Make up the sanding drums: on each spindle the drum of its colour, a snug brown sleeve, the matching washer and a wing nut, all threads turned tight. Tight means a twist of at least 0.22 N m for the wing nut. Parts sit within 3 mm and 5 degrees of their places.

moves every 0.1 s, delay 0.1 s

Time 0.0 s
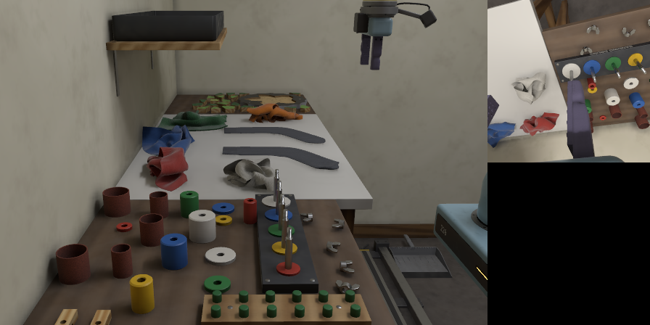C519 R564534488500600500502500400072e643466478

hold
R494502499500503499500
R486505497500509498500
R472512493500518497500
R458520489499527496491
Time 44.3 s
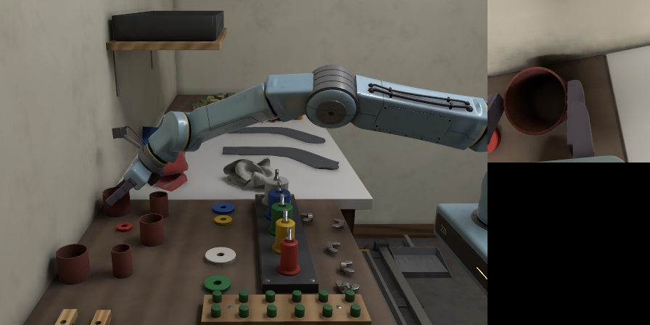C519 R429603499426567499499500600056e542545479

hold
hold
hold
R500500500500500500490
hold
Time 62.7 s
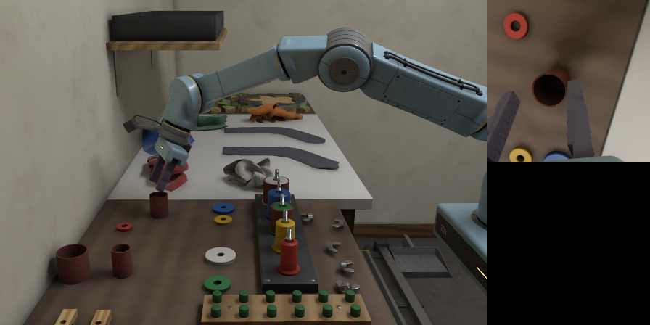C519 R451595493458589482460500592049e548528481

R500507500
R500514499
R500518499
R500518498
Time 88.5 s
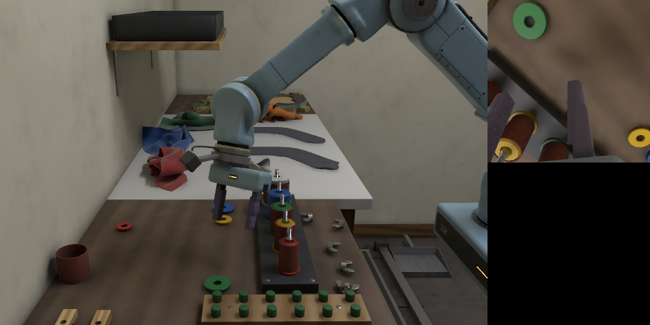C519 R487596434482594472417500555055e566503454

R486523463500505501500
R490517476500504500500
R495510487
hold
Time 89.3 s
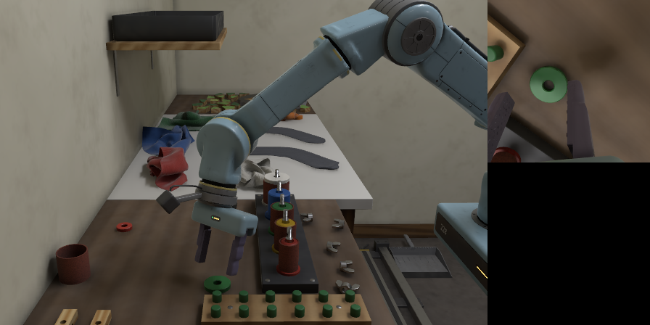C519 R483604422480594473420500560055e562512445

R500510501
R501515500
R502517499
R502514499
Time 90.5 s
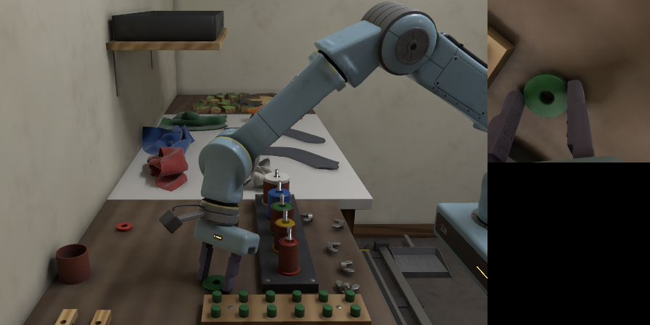C519 R484612421480594473420500560043e560515445

hold
R503492504500499500490
R507482509
R513469518500497500500
R519461526500495500500
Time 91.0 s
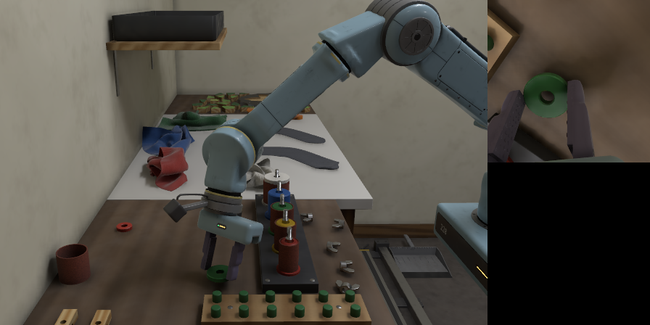C519 R487604425480594472419500558043e563509448

R526458535500493500500e524460531
R530461540500492500500
R532465544500492499500
R534471545500491499500
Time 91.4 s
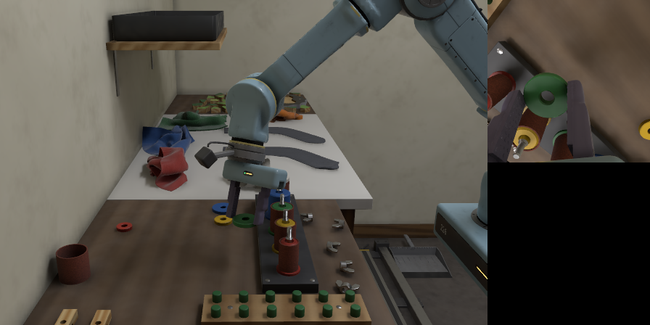C519 R497589440482594470413499550043e572496459

R533484544500491499500
R530496540500492500500
R521506528500495500500
R512510517500497499500
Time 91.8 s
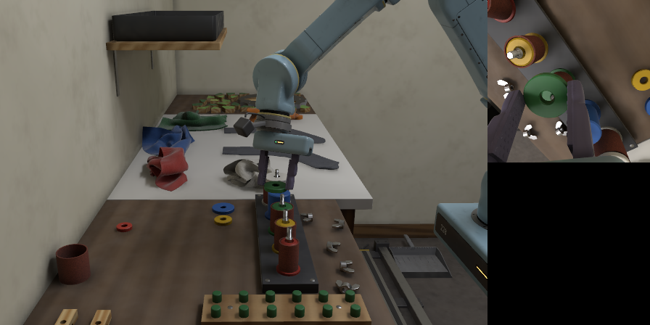C519 R511584459486594468408499539043e582485473

R505507507
hold
R500500500
hold
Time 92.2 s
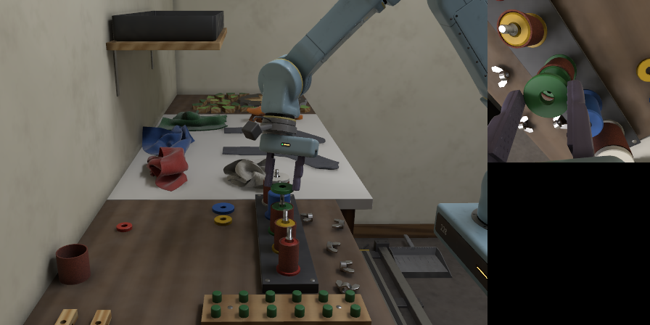C519 R513586461487594468407500538043e582485474

hold
hold
R500502500
R501505500
R501509500
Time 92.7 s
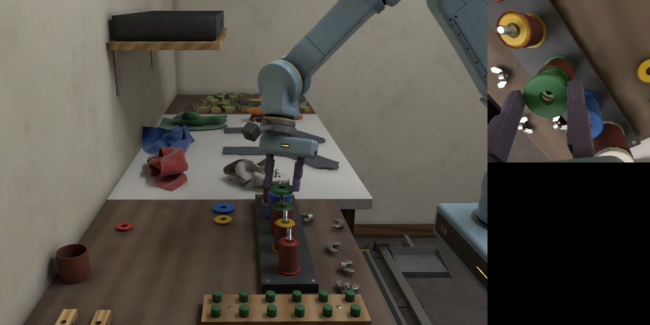C519 R513587461487594468407500538043e581485474

R500513500
R500514500
R500513500
R500509500
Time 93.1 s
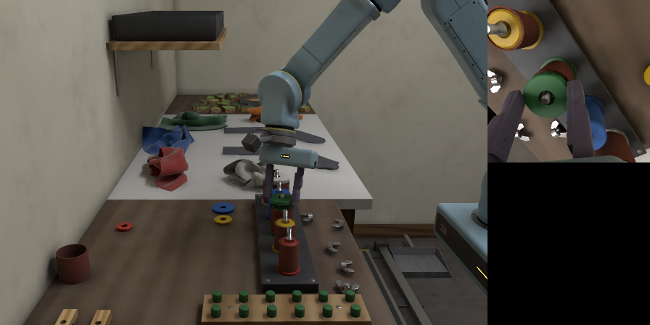C519 R513592461487594468407500538043e579487474

R500505500
R500502500
hold
hold
R500501500500500500510
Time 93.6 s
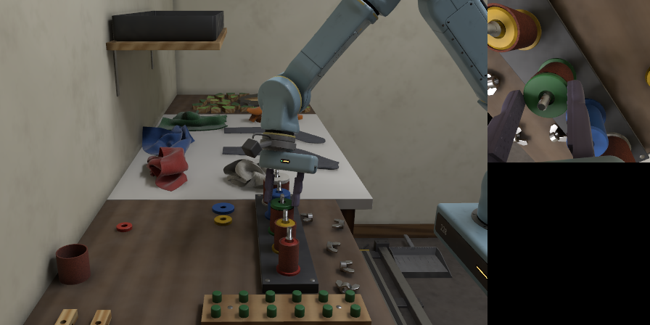C519 R513594461487594468407500538043e578488475

R500501500500500500508
hold
hold
R499497500
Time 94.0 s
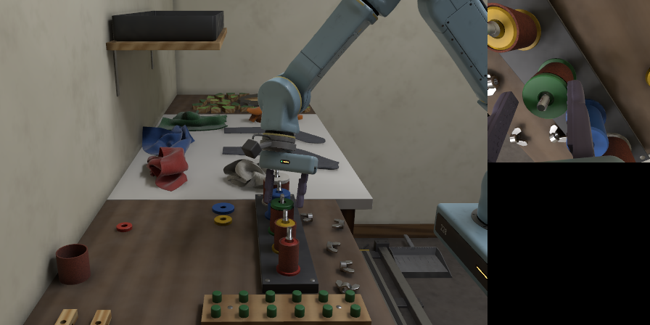C519 R513594461487594468407500538051e578488475

R498493501
R495483503500499500500
R490470506500497500500
R481469512500495500497
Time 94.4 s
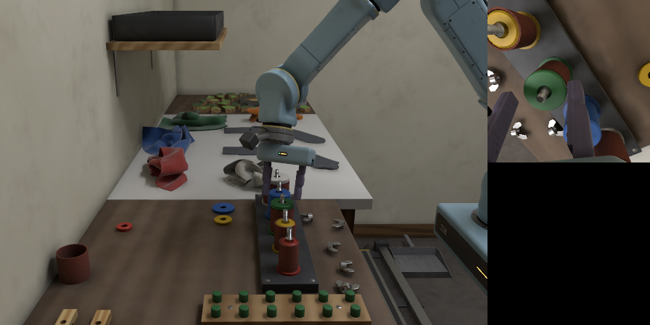C519 R510586462488594468407500536051e580486475

R469481519500492500500
R461504524500490500500
R459525525500490500500
R462539524500491500500
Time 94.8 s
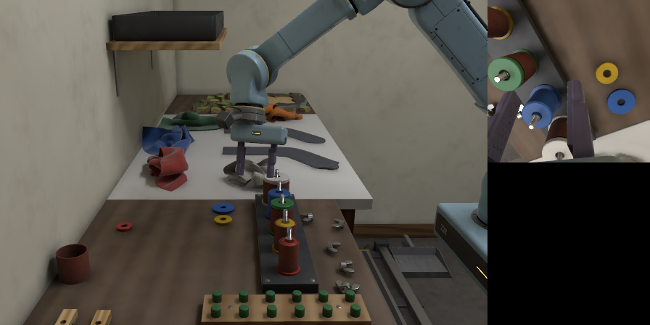C519 R497584470492594467403500525048e573492478

R466545521500492501500
R474540516500493501500
R483530510500495501500
R491518505
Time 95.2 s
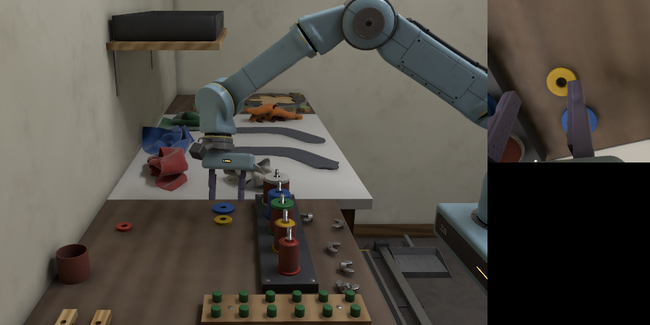C519 R483603479496594466401500512048e556513486

hold
R500501500500500500500
hold
hold
R500504500
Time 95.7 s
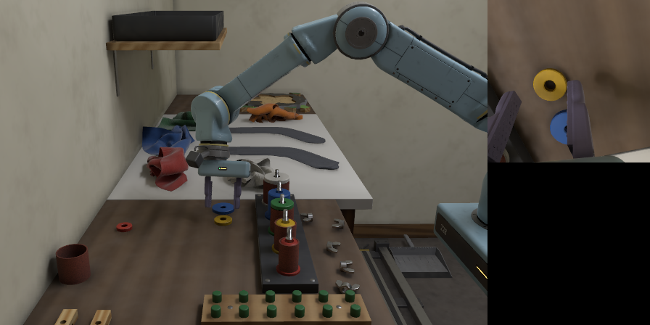C519 R483604479496594466401500512048e555515486

R501509500
R502514500
R503516500
R503512499
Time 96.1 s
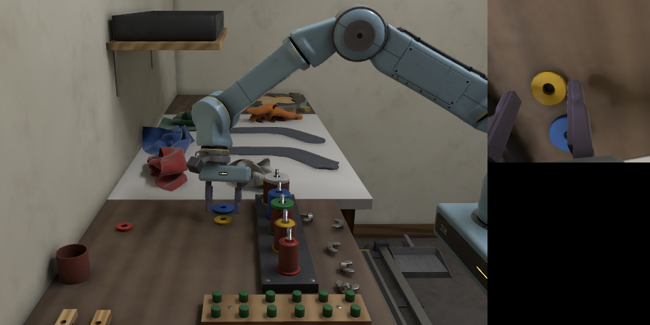C519 R483609479496594466401500512048e554517486

R502507499
R501502500
hold
R500500500500500500482
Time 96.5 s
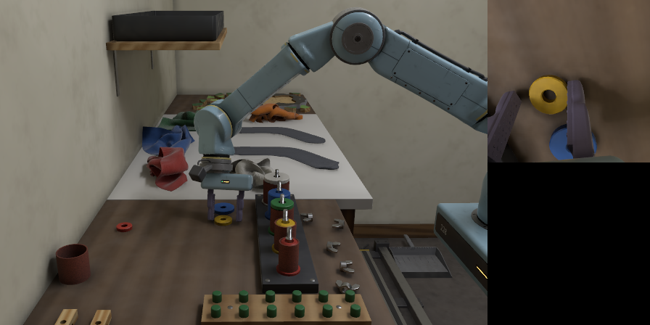C519 R484611479496594466401500512048e553517487

hold
hold
hold
hold
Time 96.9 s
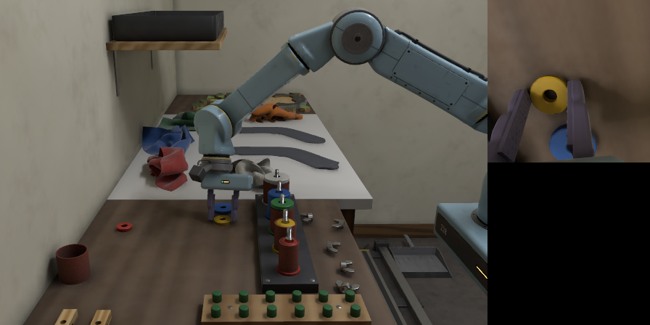C519 R484611479496594466401500512037e553517486

hold
hold
R500500500500500500490
hold
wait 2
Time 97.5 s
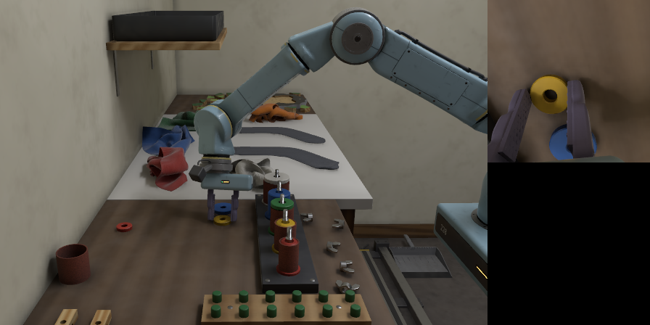C519 R484611479496594466401500512036e553517486

hold
R503493497500501500500
R507483493
R513469484500503500500
R519461475500505500500
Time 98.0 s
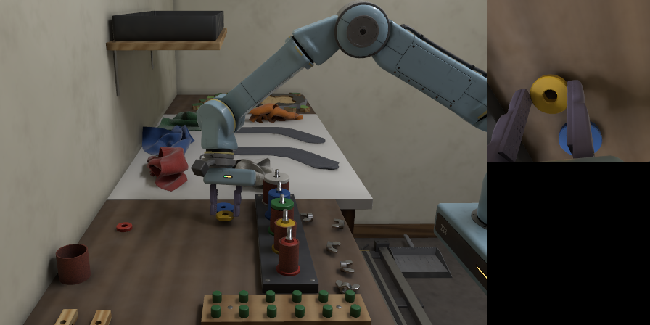C519 R487604475495594466401500515036e557510484

R526459468500507500500
R530461464500508499500
R533465459500508499500
R534472457500508500500
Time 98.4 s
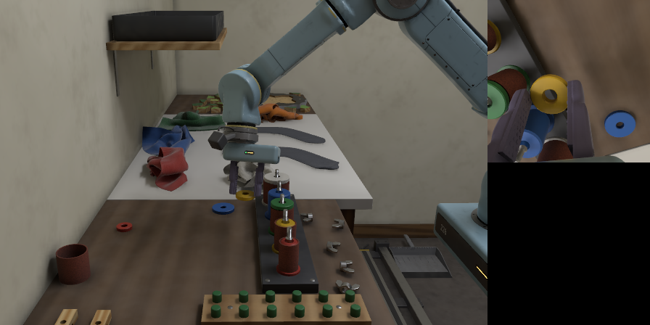C519 R500587460491594467403500526036e572493473

R533484459500509500500
R530496464500508500500
R520505475500505500500
R511508486500503500500
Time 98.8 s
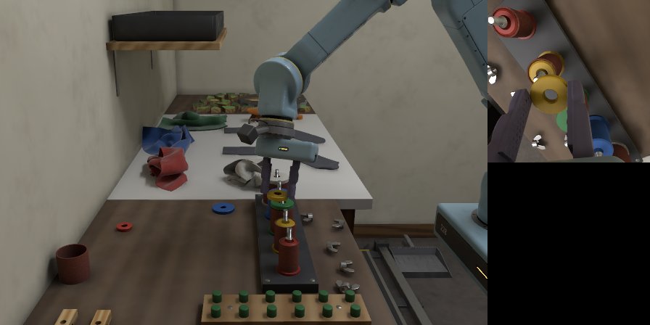C519 R512584444487594468407499536036e583485465

R505507494e499500501
hold
hold
hold
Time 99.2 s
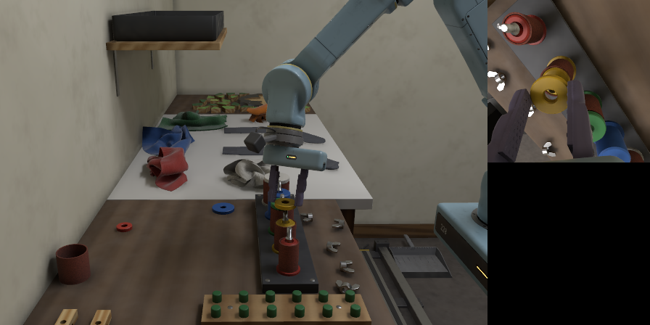C519 R514586443487594468407500538036e583485465

R500502500
R500504500
R500509500
R500513500
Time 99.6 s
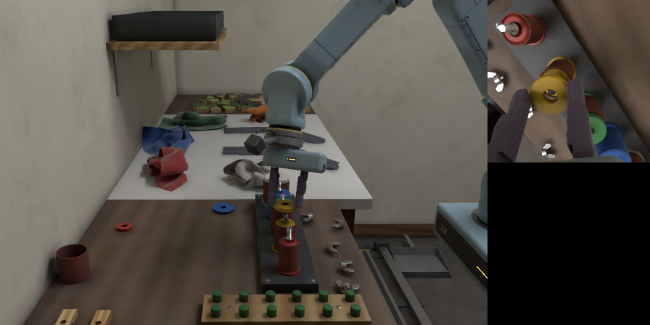C519 R514587443487594468407499538036e582485465

R500514500
R500512500
R500508500
R500505500
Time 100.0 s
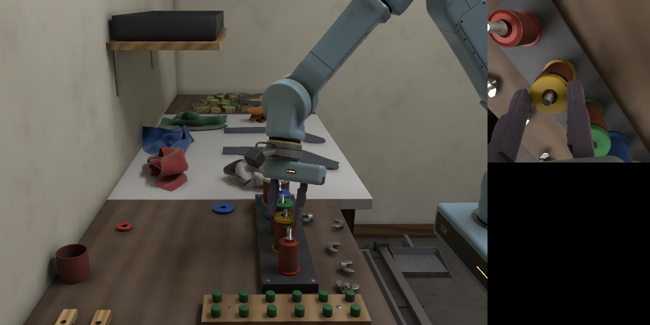C519 R514593443487594468407500538036e579488465

hold
hold
R500500500500500500510
R500500500500500500508
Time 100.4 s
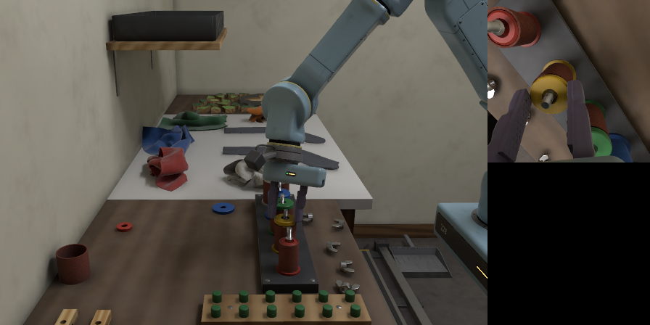C519 R514593443487594468407500538038e579488465

hold
hold
hold
R499496500
R497490501
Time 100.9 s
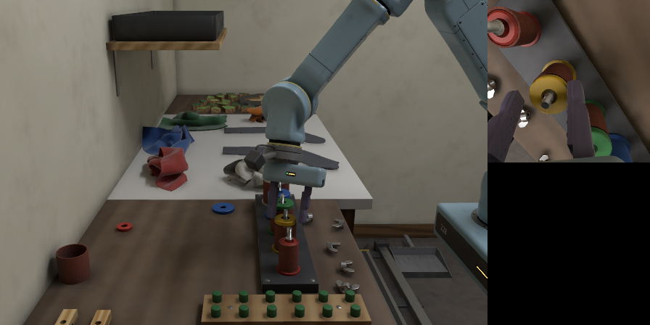C519 R514593443487594468407500538045e579488465

R493477503499502500500
R486465506499505500500
R473462512498510501500
R460468517497516502500
